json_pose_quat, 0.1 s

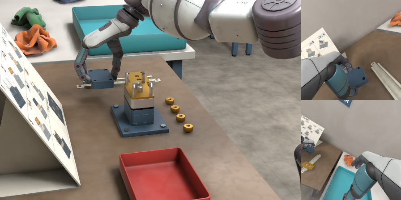R 546 -428 445, 0 0 -100, 100 0 0, 119, tips 21 -14 152, 30 130 154, 6 130 155. L 799 11 78, 2 0 -100, -99 -12 -2, 53, tips 22 -20 153, 34 -93 155, 10 -94 154. Camera 837 1342 585, -12 -91 -40, -99 13 1
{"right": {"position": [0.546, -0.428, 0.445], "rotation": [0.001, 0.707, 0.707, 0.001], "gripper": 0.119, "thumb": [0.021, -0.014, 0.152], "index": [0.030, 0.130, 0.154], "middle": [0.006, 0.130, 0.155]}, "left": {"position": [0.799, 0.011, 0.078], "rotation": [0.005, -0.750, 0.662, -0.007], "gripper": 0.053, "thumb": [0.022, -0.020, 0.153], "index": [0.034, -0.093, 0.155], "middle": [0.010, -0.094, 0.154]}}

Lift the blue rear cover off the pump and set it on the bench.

{"right": {"position": [0.545, -0.429, 0.445], "rotation": [0.001, 0.708, 0.707, 0.001]}, "left": {"position": [0.797, 0.011, 0.050], "rotation": [0.006, -0.749, 0.662, -0.011], "gripper": 0.038, "thumb": [0.027, -0.071, 0.136], "index": [0.032, -0.066, 0.148], "middle": [0.008, -0.069, 0.146]}}
